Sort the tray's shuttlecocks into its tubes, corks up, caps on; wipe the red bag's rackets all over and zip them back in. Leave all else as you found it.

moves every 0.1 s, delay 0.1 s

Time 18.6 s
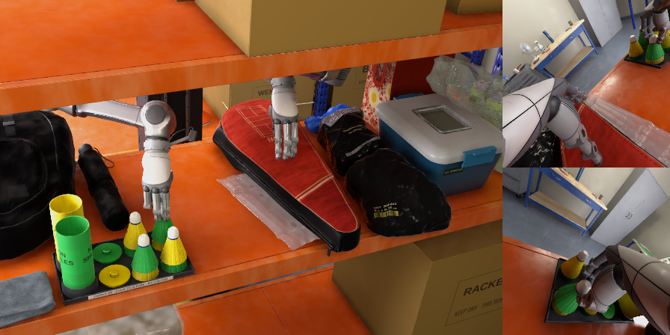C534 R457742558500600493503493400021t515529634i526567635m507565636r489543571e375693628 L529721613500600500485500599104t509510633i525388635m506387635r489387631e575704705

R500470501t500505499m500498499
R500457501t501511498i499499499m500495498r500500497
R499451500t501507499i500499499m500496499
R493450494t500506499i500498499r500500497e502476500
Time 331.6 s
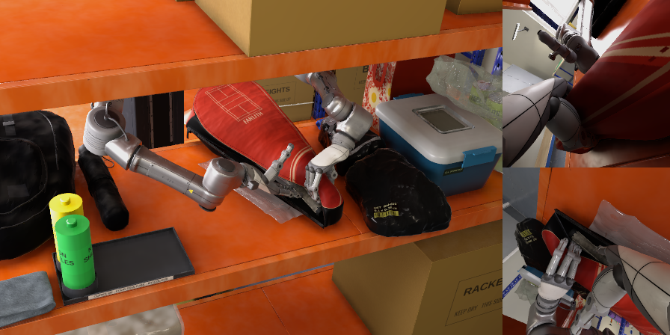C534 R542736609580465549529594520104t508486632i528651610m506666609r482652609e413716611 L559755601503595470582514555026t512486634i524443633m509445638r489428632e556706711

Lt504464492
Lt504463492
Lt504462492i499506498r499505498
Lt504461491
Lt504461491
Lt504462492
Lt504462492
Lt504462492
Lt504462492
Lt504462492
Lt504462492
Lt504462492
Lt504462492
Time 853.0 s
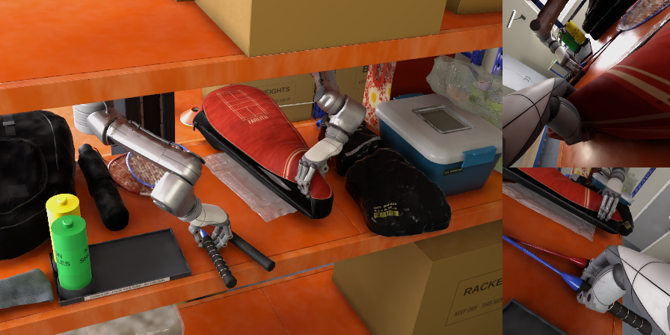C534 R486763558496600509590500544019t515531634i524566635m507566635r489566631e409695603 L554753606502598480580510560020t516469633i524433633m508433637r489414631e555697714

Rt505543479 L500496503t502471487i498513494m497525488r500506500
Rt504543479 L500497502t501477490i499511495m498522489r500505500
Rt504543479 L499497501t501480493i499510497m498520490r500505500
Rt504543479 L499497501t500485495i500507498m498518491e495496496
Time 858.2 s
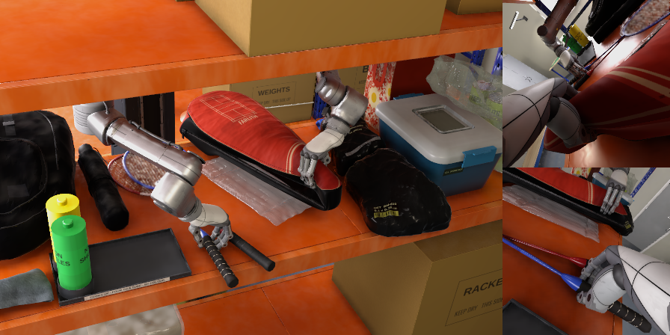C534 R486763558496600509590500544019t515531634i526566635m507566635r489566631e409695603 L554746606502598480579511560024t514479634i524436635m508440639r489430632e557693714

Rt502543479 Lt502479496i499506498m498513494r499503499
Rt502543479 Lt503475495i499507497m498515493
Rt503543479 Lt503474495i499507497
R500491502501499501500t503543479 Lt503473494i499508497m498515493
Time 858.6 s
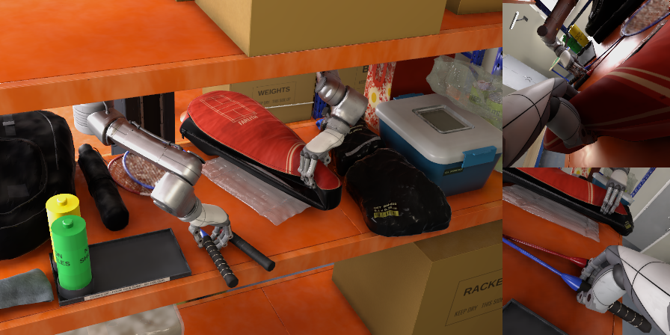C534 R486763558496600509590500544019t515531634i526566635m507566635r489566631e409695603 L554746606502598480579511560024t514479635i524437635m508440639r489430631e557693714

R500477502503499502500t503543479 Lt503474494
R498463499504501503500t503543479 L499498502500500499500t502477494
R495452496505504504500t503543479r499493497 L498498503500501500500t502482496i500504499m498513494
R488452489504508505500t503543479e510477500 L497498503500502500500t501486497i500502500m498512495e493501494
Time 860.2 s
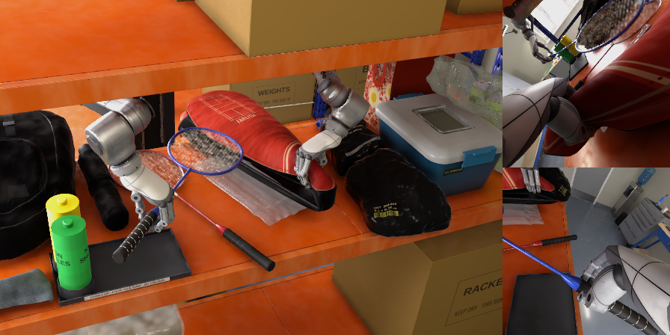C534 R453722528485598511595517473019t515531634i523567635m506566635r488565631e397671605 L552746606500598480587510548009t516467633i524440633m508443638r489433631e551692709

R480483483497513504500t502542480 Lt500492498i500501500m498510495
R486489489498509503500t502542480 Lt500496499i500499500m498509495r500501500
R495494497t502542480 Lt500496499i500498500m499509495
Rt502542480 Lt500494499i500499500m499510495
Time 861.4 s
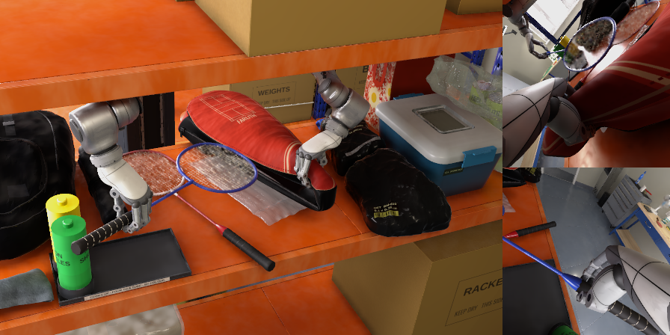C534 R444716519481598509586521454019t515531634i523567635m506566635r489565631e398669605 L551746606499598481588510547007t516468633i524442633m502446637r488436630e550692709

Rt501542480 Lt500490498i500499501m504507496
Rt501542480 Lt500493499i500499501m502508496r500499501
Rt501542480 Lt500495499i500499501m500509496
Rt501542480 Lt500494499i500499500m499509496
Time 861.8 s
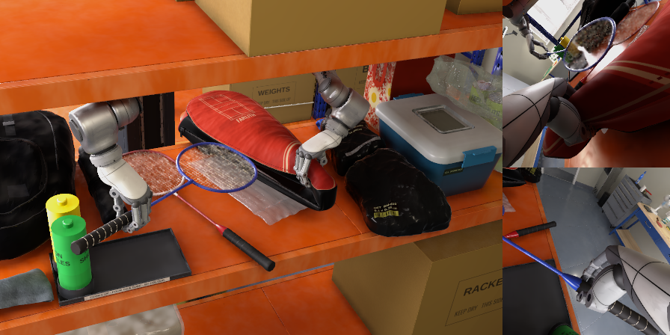C534 R443716519481598509586521454019t515531634i523567635m506566635r489565631e398669605 L551746606499598480588511547016t515472634i524438634m507442639r489434631e551692709

Rt501542480 Lt501492498
Rt500542480 Lt501490498i500501499m499510495
Rt500542480
Rt500542480 Lt502482498i500505499m499512494
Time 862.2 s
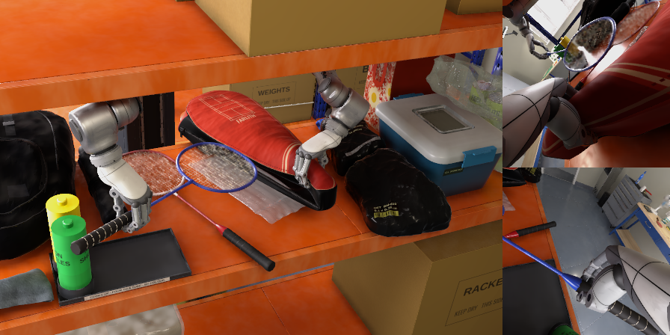C534 R443716519481598509586521454019t515531634i523567635m506566635r489565631e398669605 L551746606499598480588511547030t513483635i524433635m508439640r489433632e551693709

Rt500542480 Lt503471495i499510497m498515493r500503499
R500498503t500542480 Lt505459489i498517494m498519490r500505498
R506498501499499499500t500542480 Lt506454485i498519492m497521489r500506498
R512498498498498497500t500542480 Lt504464488i499513495m497518491r500504499
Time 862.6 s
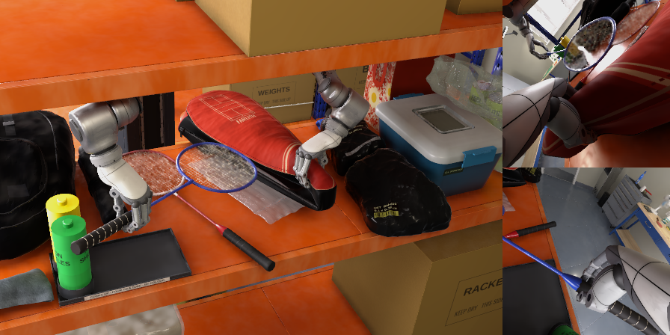C534 R443716519481598509586521454019t515531634i523567635m506566635r489565631e398669605 L551746606499598480588511547019t514475634i524438634m509441639r489433631e551693709

R516498497497497497500t500542480 Lt502479493i499506498m496512494
R516498497497497498500t500542480 Lt500489497i499501500m498510495r500501500
R516498498497497498500t500542480 Lt500495499i500499501m502508496
R514498501497497498500t500542480 Lt499497499i500498501m500508496r501500500
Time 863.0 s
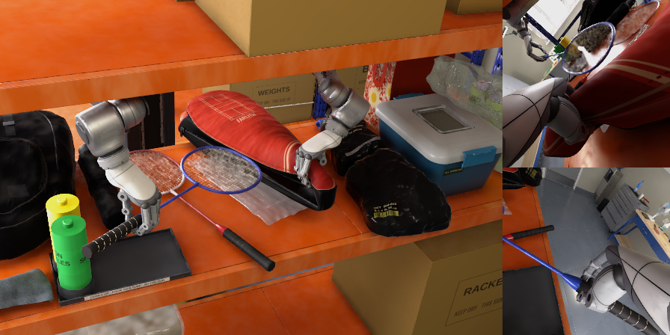C534 R450716516484599505589516457019t515531634i523567635m506566635r489565631e404670604 L551746606499598480588511547006t516465633i524442633m506445638r489436631e551693709

R513498505t499542480 Lt500496499i500499500m500508496
R511498508498499499500t499542480 Lt500493499i500499500r500501500
R511498509498499499500t499542480 Lt501491499m500510495r499501500
R509498508498499499500t499542480 Lt501489499i500501500m499510495
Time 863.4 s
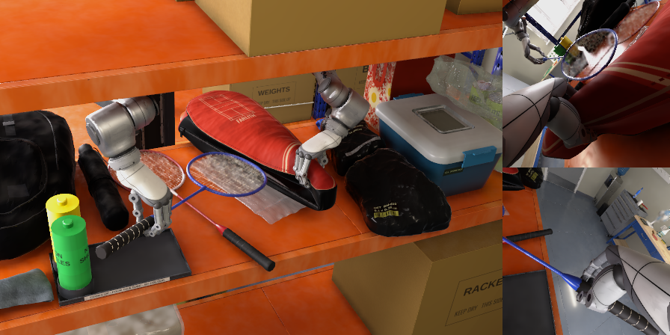C534 R456716516485599501590514459019t515531634i523567635m506566635r489565631e406670604 L551746606499598480588511547026t514480635i524435635m507440639r489433632e551692709

R506498506t499542480 Lt502485498i500503499m499511495
Rt499542480 L499499503t502479497i500506499m499513494r500503499
R500499504t499542480 Lt503472495i499509497m499515493
Rt499542480 Lt504466492i499512496m499517492r500505498
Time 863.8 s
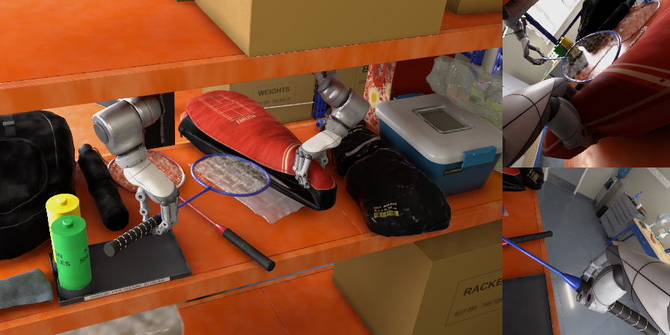C534 R458716517486599498591512460019t515531634i523567635m506566635r489565631e404670604 L551746606499598480587511547030t513483635i524434635m507439640r489433632e551693709

Rt499542480 Lt503469492
Rt499542480 Lt502476494i499508498m499515493r500503499
Rt499542480 Lt501483496i499504499m498512494
Rt498542480 Lt501488497i500502499m497510494r500501500
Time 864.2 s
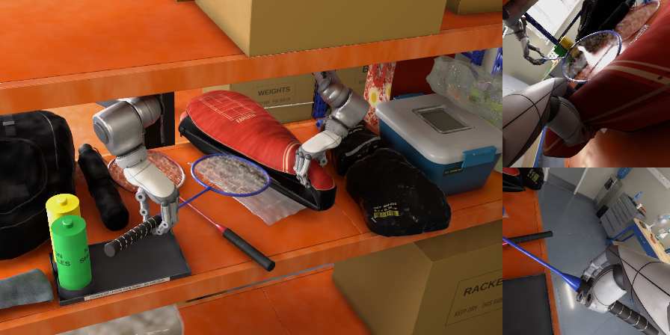C534 R458716517486599498591512460019t515531634i523567635m506566635r489565631e404670604 L551746606499598480588511547013t515471633i524440634m509443638r489435631e551693709

R499497503t498542480 Lt501491498i501500500m497509495
Rt498542480 Lt500493498i500499500r500501500
Rt498542480 Lt501492499m500510495
Rt498542480 Lt501486498i500502499m500511495
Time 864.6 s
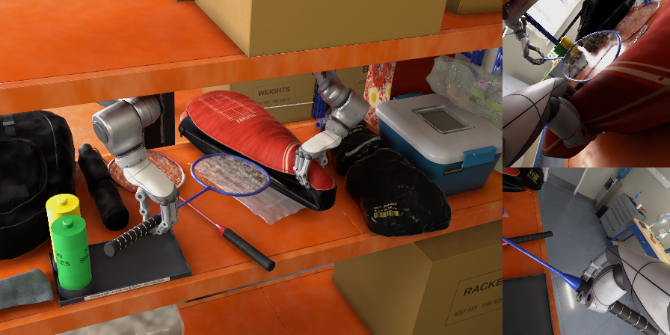C534 R458716517486599498591512460019t515531634i523567635m506566635r489565631e404670604 L551746606499598480588511547022t514477634i524436635m506441639r489433632e551693709

Rt498542480 Lt502477496i500507498m499514494r500503499
Rt498542480 Lt504467492i499512496m498516492r500505498
Rt498542480 Lt504465491i498513496m498517492
Rt498542480 Lt503471492i499510497
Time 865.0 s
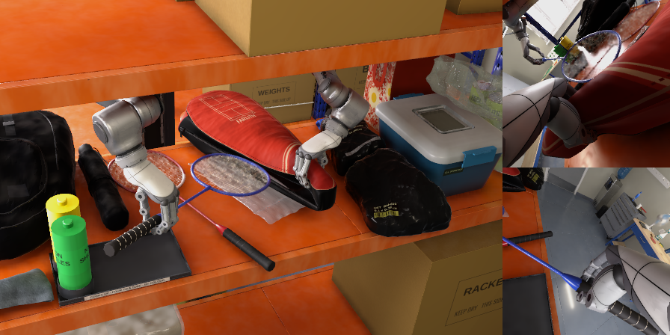C534 R458716517486599499591512460019t515531634i523567635m506566635r489565631e404670604 L551746606499598480588511547021t514476634i524438634m507441639r489433632e551693709

Rt498542480 Lt502480494i500506498m500513493r500502499
Rt497542480 Lt501488497i500502499m501510495r500501500
Rt497542480 Lt500491498i500499500m501509495
Rt497542480 Lt500494499i500499501m499509496r499500500
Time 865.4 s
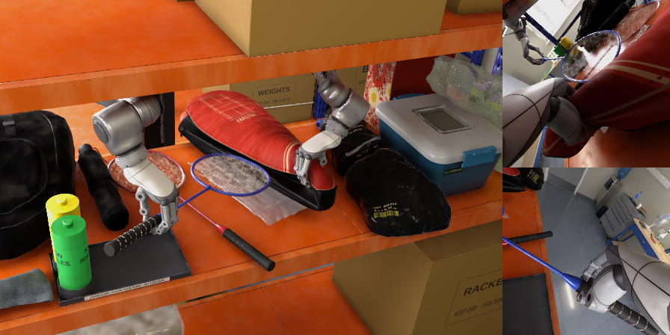C534 R458716517486599498591512460019t515531634i523567635m506566635r489565631e404670604 L551746606499598480588511547011t515469633i524440634m507444638r489435631e551693709

Rt497542480 Lt500494499i500499501m499509496r500501500
Rt497542480 Lt501493499m499509496r500501500
Rt497542480 Lt501491498i500501499
Rt497542480r500495498
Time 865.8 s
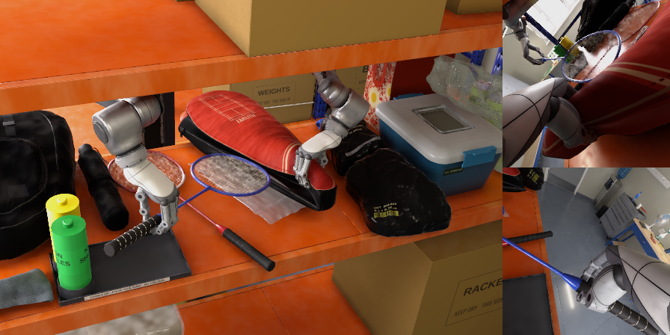C534 R458716517486599499591512460019t515531634i523567635m506566635r489565631e404670604 L551746606499598480588511547027t513481635i524434636m507440640r489433632e551693709

Rt497542480 Lt502483498i500504499m499512495
Rt497542480 Lt503474496i499508498m498514493r500504499
R500498505500500501500t497542480 Lt504462491i499515495m498518491r500505498
R504498509498500502500t497542480r500496499e499497501 Lt506453485i498519492m497521489r500507498
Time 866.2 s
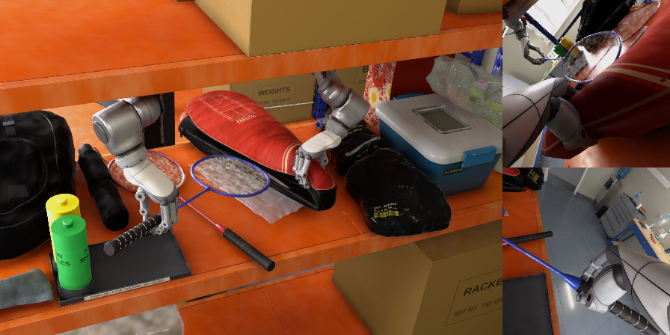C534 R458716517486599499591512460019t515531634i523567635m506566635r489565631e404670604 L551746606499598480587511547029t513482635i524434635m508440640r489433632e551693709

R507498514497501504500t496542480e493495502 Lt504462487i498515494m497518490r500506498
R507498517496501504500t496542480e489496502 Lt502476492i499507497m496513493r500503499
R508499518495500504500t496542480r500495498e491496501 Lt500488497i499501500m496509495
R508499516496499502500t496542480 Lt500494499i500498501m497508496r500501500
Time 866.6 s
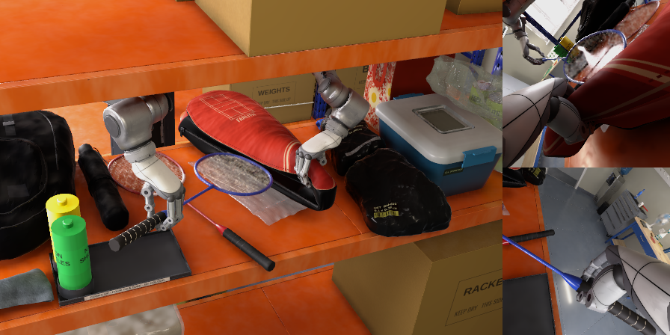C534 R461716520481598495590515458019t515531634i523567635m506566635r489566631e399668605 L551746606499598480588511547003t516464632i524443632m509446637r489437631e551692709

R509499514498499501500t496542480 Lt499496499i500497501m500507496r499500500
R508500513499499501500t496542480 Lt500496499i501498501m500508496
R509500513t496542480 Lt500494499i501499501m499509496r500501500
R508500513499499500500t496542480 Lt501492499i501500500m499509496
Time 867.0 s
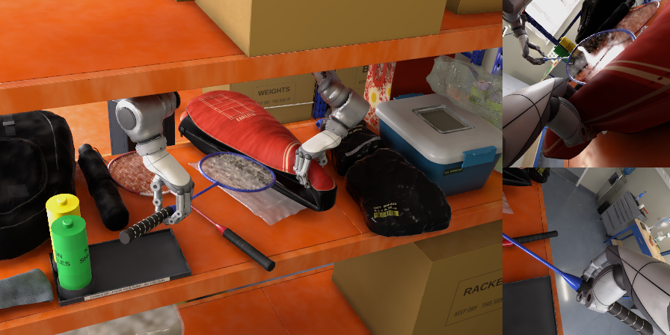C534 R464716526478597490590516459019t515531634i523566635m506566635r488565631e395666606 L551746606499598480588511547021t514476635i524437635m507441639r488434632e551692709

R509500513499498500500t496542480 Lt501490499r500502499
R509501513499498500500t496542480 Li500501500
R511501514499498500500t495542480m500488495 Lt502484498i499502499
R510502513499498499500t495542480 Lt503478497i499505499m500512495r500503499
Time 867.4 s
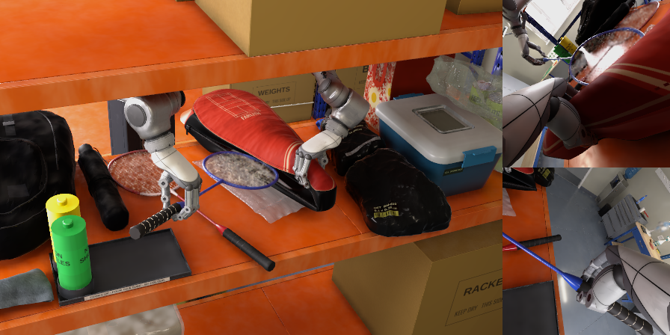C534 R468717530479597489591515461019t515531634i523566635m506566635r488565631e393666606 L551746606499598480588511547031t513485635i525434635m507440639r488433632e551692709

R508501512t495542480 Lt503472495i499509497m499514494
R504500508500499500500t495542480 Lt504465492i499513496m499516492r500505498
Rt495542479 Lt504466492
R500499502t495542479 Lt503472493i499508497
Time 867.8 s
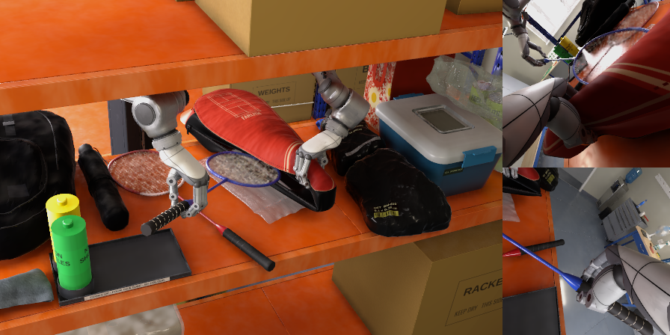C534 R472718533480597487592514463019t515531634i523566635m506566635r488565631e392667606 L551746606499598480588511547021t514478635i524438634m507442639r489434632e551692709

Rt495542480 Lt502481495i499504498m497511494r500502499
Rt495542480 Lt501488497i499500500m497509495r500501500
Rt495542480 Lt500492498i500498501m498508496
R500499501t495542480 Lt500493499i501498501r500501500
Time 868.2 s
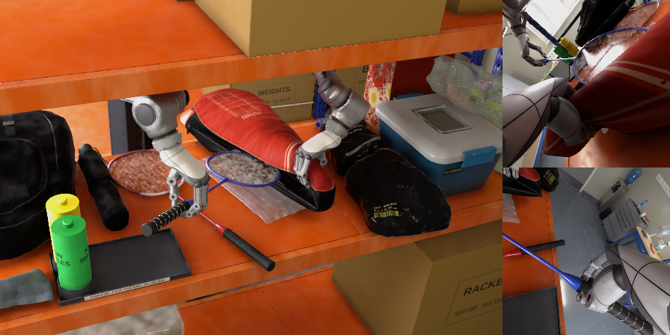C534 R472718533480597487592514463019t515531634i523566635m506566635r488565631e392667606 L551746606499598480588511547013t515472634i524440633m507443638r489434631e551692709

R500499500t495542480 Lt501493499i501499500m499509496
Rt494542479 Lt501491499m499509496
Rt494542479 Li500501500r500502499
Rt494542479 Lt502483498i500503499m499511495
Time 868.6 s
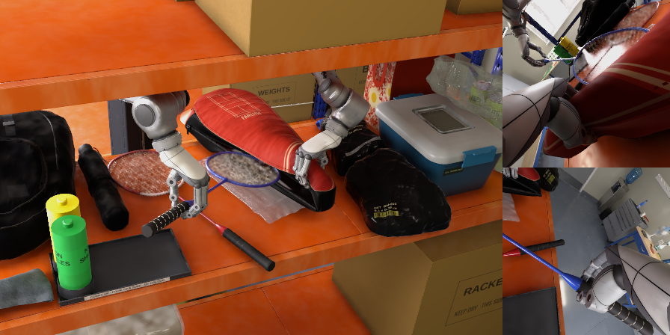C534 R472718533480597487592514463019t515531634i523566635m506566635r488565631e393667606 L551746606499598480588511547028t513482635i525435635m507441639r489432632e551692709

Rt494542479 Lt503476496i499507498m499513494r500504499
R502500507t494542480 Lt504468493i498511496m499515492
R505502514500499500500t494542480 Lt504466492i498512496m499516492r500505498
R508504520500498500500t494542480 Lt503469492
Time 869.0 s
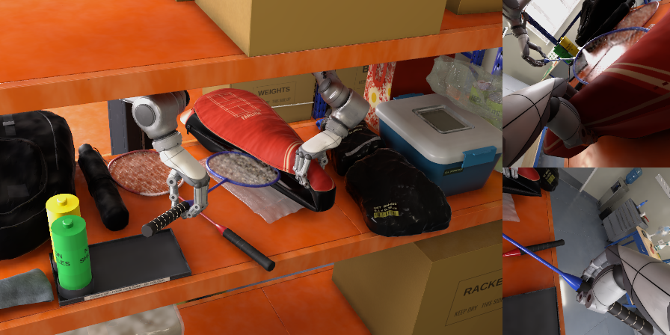C534 R473718534480597487592514463019t515531633i523566635m506566635r488565631e392667606 L551746606499598480588511547023t514479635i524437634m508441639r489433632e551692709

R509504522501497499500t494542480r500496499 Lt502476494i500507498
R509505522501497499500t494542480 Lt501483496i500503499m497511495r500502499
R510505521501497500500t494542480 Lt501489497i500500501m497509495r500501500
R511506521501496500500t494542480r500495499e506500499 Lt500492498i500498501m497508496
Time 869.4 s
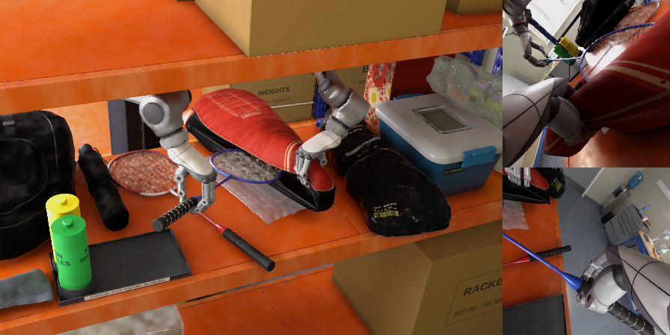C534 R477721541482598487593512466019t515531633i523566635m506566635r488565631e390667607 L551746606499598480588511547011t515470634i524441633m509444638r489434631e551692709

R513508522501495499500t494542480 Lt500494499i500498501m498508496r500501500
R513509522502495498500t494542480 Lt501493499i500499500
R513510522502495498500t494542480r501494498 Lt501491499m499509496
R513509521502495498500t494542480 Lt501490499i501500500r500502499
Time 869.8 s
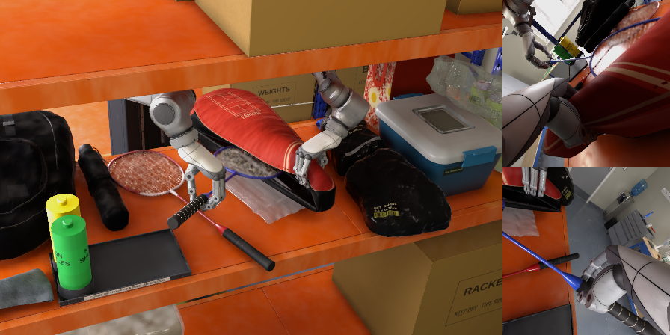C534 R482724549485598487595511472019t515531633i523566635m506566635r488565631e390668607 L551746606499598480588511547025t514480635i524435635m508441639r489432632e551693709

R512508519502495498500t494542480 Lt502485498i500503499m498511495
R508505514t494542480 Lt503478496i500506498m498513494r500503499
R503502508501498499500t494542480 Lt503471494i499510497m498515493r500504499
R500499503t494542480 Lt504465492i498513496m498517492r500505498
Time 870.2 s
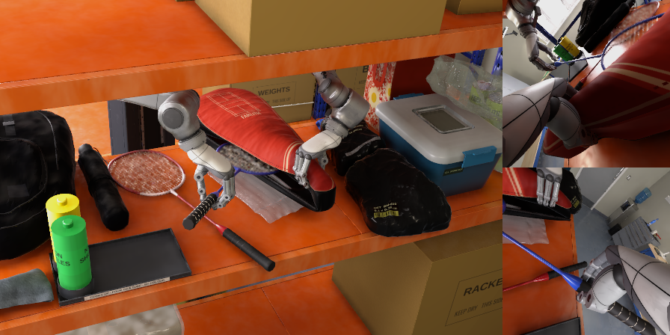C534 R488728556488599489597510478019t515531633i523567635m506566635r489565631e390669606 L551746606499598480588511547029t513483635i525435635m507440639r489431632e551693709

Rt494542480 Lt504463490i498513495m498517491r500505498
Rt494542480 Lt503470491i499510496
Rt494542480 Lt502479494i500505498m500513494r500502499
R500498502499499500500t494542480 Lt500488497i500501500m500510495r500501500
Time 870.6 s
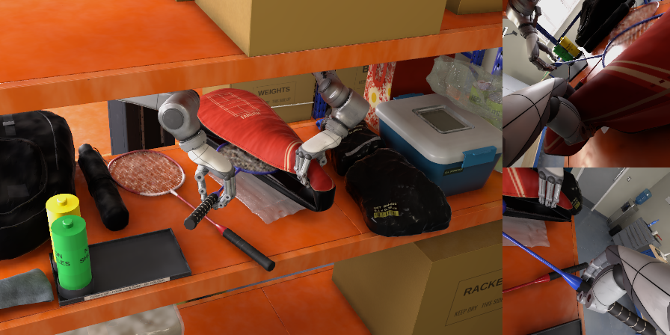C534 R488729557488599489597509479019t515531633i523567635m506566635r489565631e390670606 L551746606499598480588511547008t516467633i524442633m506444637r489434631e551692709

Rt494542480 Lt500493499i500499501m500509496
Rt494542480 Lt500496499i500498501m499508496r500500501
Rt494542480r500494498 Lt500494499i500499500r500501500
Rt494542480 Lt501492499i500499500m499509496
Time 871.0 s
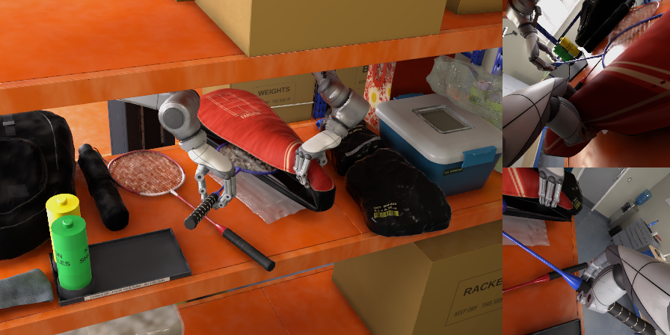C534 R488728556488599488597509479019t515531633i523567635m506566635r489565631e390670606 L551746606499598480588511547019t514475635i524437635m507442639r489433632e551692709

Rt494542480 Lt501490499
Rt494542480
Rt494542480 Lt502485498
Rt494542480 Lt502481497i500504499m499512495
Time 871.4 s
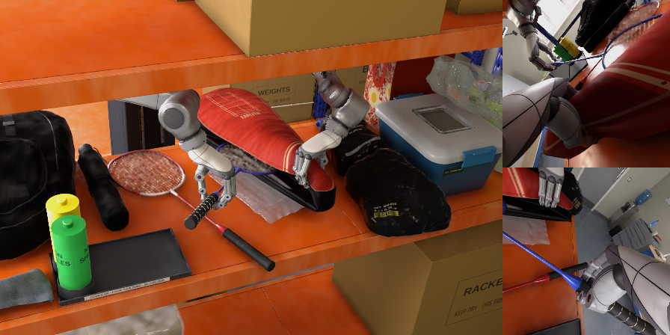C534 R488728556488599488597509479019t515531633i523567635m506566635r489565631e390670606 L551746606499598480588511547031t513484635i524434635m507440639r489432632e551693709

R502500505500499500500t494542480 Lt503475496i500507498m499513494r500503499
R507503511501497499500t494542480m500488494 Lt504469493i499511496m499515492r500504499
R512505517502495498500t494542480 Lt504466492i499512496m498516492r500505498
R514506520502493498500t494542480 Lt503470492
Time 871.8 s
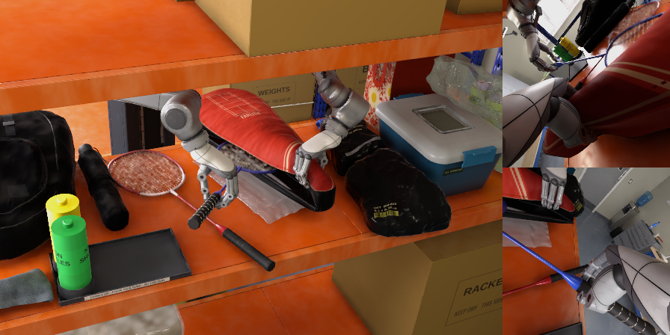C534 R490730559489599489598509481019t515531633i523567635m506566635r489565631e391670606 L551746606499598480588511547020t514476634i524438634m508442639r489433632e551693709

R514506521502493498500t494541480 Lt502477494i499507498
R514506521502494498500t494541480e511504498 Lt501483496i499503499m500511494r500502500
R515506520502494498500t494541480e513503498 Lt501488497i500501500m500510495r500501500
R514505521502493498500t494541481i498475489 Lt500491498i500499500m500509495
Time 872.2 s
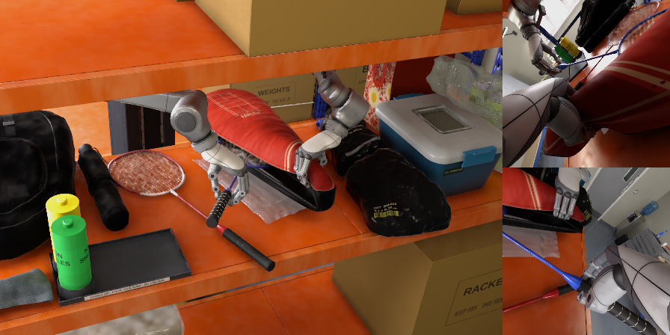C534 R497733566493599491599507490019t516532633i523567636m506566635r489565631e393672605 L551746606499598480588511547013t515471634i524440634m507443638r489434631e551692709

R514504522502494498500t494541481 Lt500493499i501499501m499509496
R513503522501494499500t494541481 Lt501493499i500499500m500509496r500501500
R513503522501495499500t494541481i501473488 Lt501490499
R513503523501495498500t494541481
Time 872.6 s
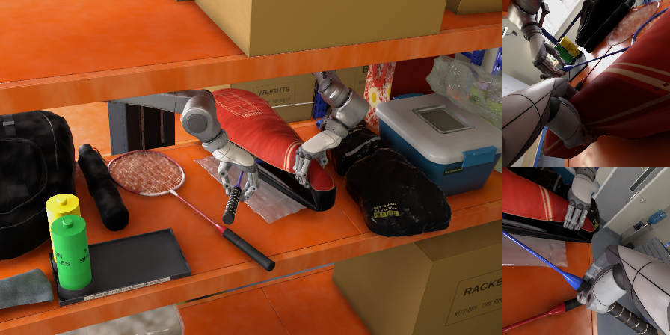C534 R503735575494600492600506499019t516532633i520567635m506566635r488565631e397673605 L551746606499598480588511547027t513481635i524435635m508441639r489433632e551692709

R513503524501495498500t494541481i499475489 Lt502483497i500504499m498511495
R512502523501494499500t494541480i492483493 Lt503476496i500507498m498513494r500503499
R512502522501494499500t494542480 Lt503471494i499509497m498514493r500504499
R511501520501495499500t494541481i495477491 Lt504466492i498512496m498516492r500505498
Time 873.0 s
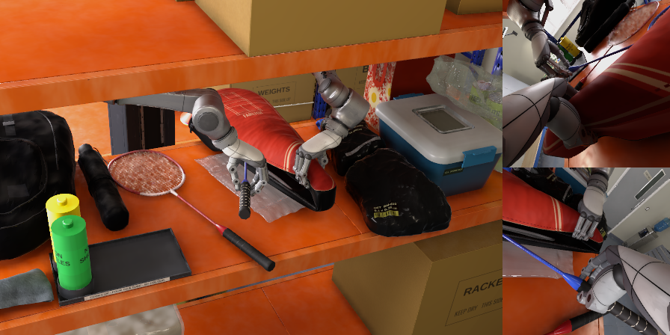C534 R509737583496600493600504507019t516532633i528568636m506566635r488565632e400674604 L551746606499598480588511547026t513481635i525436635m508441639r489432632e551693709

R508501516500497499500t494540481i494476490r500493497 Lt503469492
R504499509500498499500t494540481i493477490 Lt502475493i499507497m497513493
R501499504t494540481 Lt501484496i500502499m498510495r500502500
Rt494540481i493476490 Lt500490498i501499501m498509496r500501500
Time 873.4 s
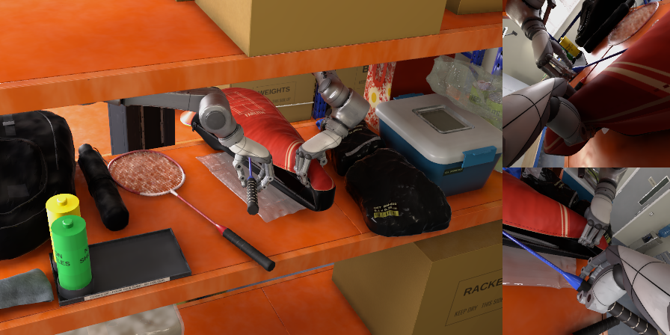C534 R512738588497600493599503511019t516532633i528568636m506567635r488565631e402676604 L551746606499598480588511547011t515470633i523441633m507444637r489435631e551692709

Rt494540481i495475489 Lt500493498i501498501m499508496
Rt494540481i496475489 Lt500493499i501498501m499508496
Rt494540481i497474489 Lt501492499i500499500r500501500
Rt494540481 Lt501489499
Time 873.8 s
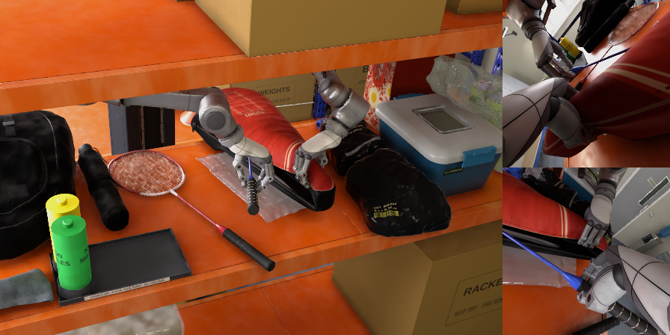C534 R512738588498600494599503511019t516532633i522568635m506567635r488565631e403676604 L551746606499598480588511547025t514480635i525436635m508441639r489433632e551692709

Rt494540481i499473488 Lt502485498
Rt494540481i497474489 Lt502480497i500505499m498512495r499503499
Rt494540481i496475489 Lt503474495i499508498m498514494r499504498
R499499502500500500500t494540481 Lt503469493i499511497m498516493r499505498
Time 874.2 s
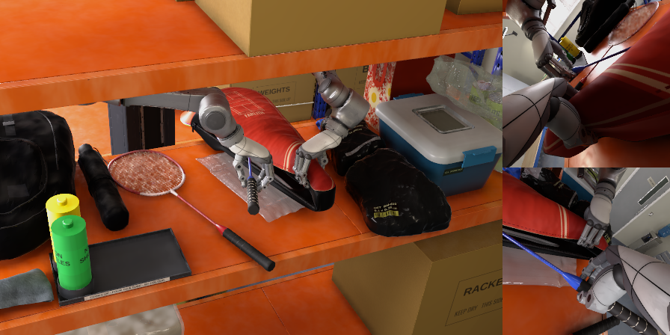C534 R512738588498600494599503511019t516532633i527568635m507566635r488565631e402676604 L551746606499598480588511547028t513482635i525435635m508440639r489432632e551693709

R500500508500498499500t494540481e504499500 Lt503469493
R502502516500496498500t494540481i500473488 Lt503474493r500503499
R503503522500495497500t494540482i501472488r501494498 Lt502480495i499504498m498511494
R502504524500495497500t494540481i500473488 Lt501487497i500501499m498510495r500501500
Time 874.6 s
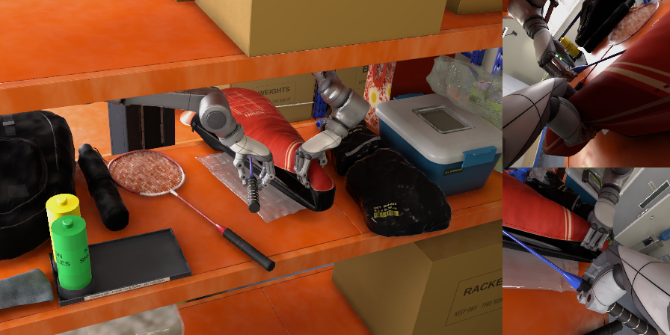C534 R513739592499600494599502514019t516532633i523568635m506566634r488564631e402675604 L551746606499598480588511547013t515472634i524440634m508444638r489434631e551693709

R501504524500494497500t494540481i498475489 Lt500491498i500499500m498509495
R502504524501494497500t495541481i497477490 Lt500493499i500498501m499508496r500501500
R503504523501494497500t495542481i495480492 Lt501492499
R504504522501494498500t495543480i494482492m499489495 Lt501488498
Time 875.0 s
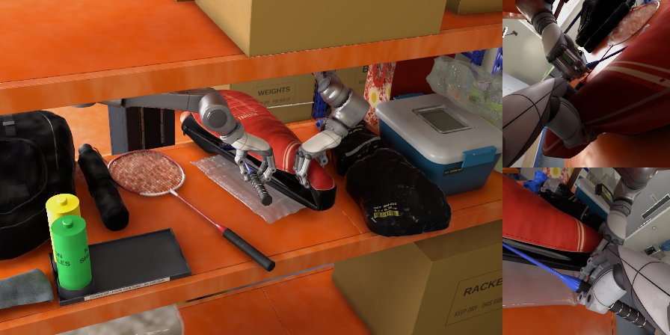C534 R514741601505600494598497522019t515530633i529565635m507566634r489565631e401677604 L551746606499598480588511547025t514479635i524436635m508440639r488432632e551693709

R506505519501494499500t495543480i494481492 Lt502481497i500505498m498513494r500503499
R509506516502494500500t495542480i495480491 Lt503476496i500508498m498514494
R510506513502494500500t495542480i496479491 Lt503472494i499509497m498515493r500504499
R509505511502494500500t495542481i496478491 Lt503471493i499509497m499516493
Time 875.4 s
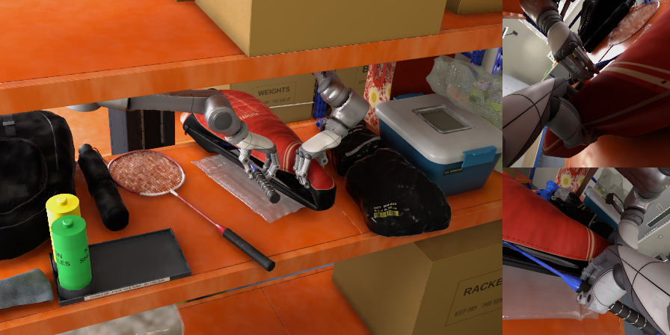C534 R518744608506600496595495530019t515531633i526566635m507566634r489565631e404680603 L551746606499598480588511547023t514479635i524437635m507441639r489432632e551693709

R506503508501496500500t495542481 Lt503475494i499507497m499514493
Rt495542480 Lt502481496i500505499m499512494
Rt495542480i498477490 Lt501485496i500502499
R500498502t495542481 Lt501488498i500501500m500510495
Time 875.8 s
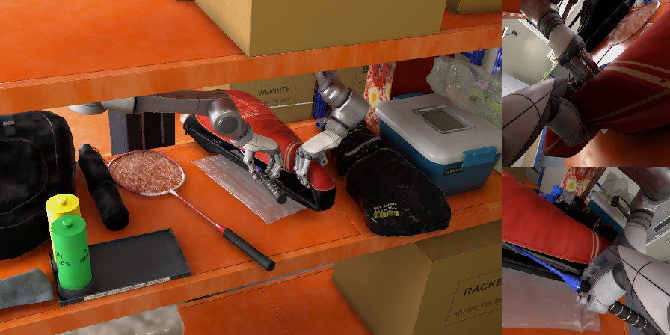C534 R520745610506600498594495535019t515531633i524566635m507566634r489565631e407681603 L551746606499598480588511547016t515473634i524439634m506443638r489434632e551693709

Rt495542480 Lt501491498i500499500m500509495
Rt495542480i495479491r500493497 Lt501491498r500502499
Rt495542480 Lt501491499i500499500m499510496
Rt495542480 Lt501487498i500502499m499511495r500502499
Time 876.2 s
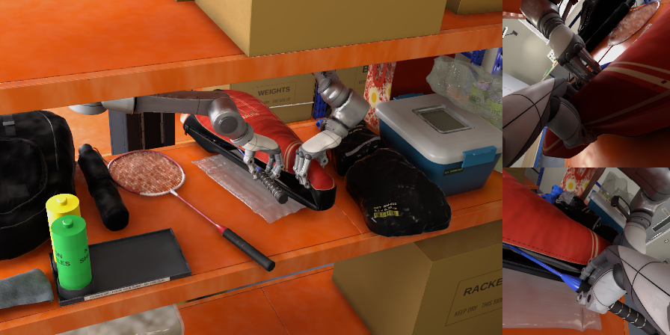C534 R520745610507600498594495534019t515530633i526566635m507566634r489565631e407681603 L551746606499598480588511547026t514480634i524435635m508440639r489433632e551693709

Rt495542481i497478491 Lt502479496i500506498m498513494
Rt495542481 Lt503470494i499511497m498515493r500504499
R500499502t497528490i497485494m500493497r500496498 Lt504464490i498513495m498517491
Rt498507499i497496499m500498500r500499500 Lt504465490i498512495m498517491r500505498
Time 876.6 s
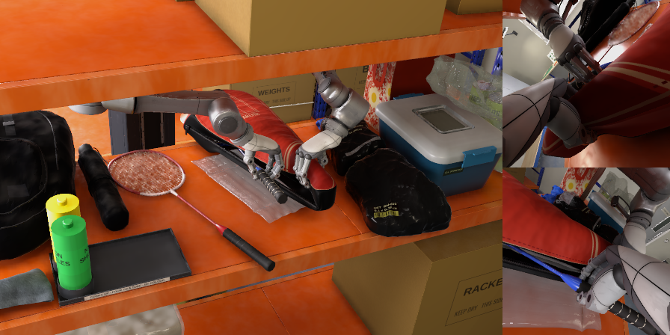C534 R520745610507600498594495534019t515530633i528566635m507566634r489565631e407681603 L551746606499598480588511547020t514477634i524438634m507442639r489433632e551693709

Rt500499500i498501500m500501500r500501500 Lt503473492i499508497m498515493
Lt501482495i500504499m500512494r500502499
Rt500500499i500501499m500501499r500501500 Lt501487497i500502500m502509496
Ri500501500m500501500r500501500 Lt500491498i500500501m499509496r500500501
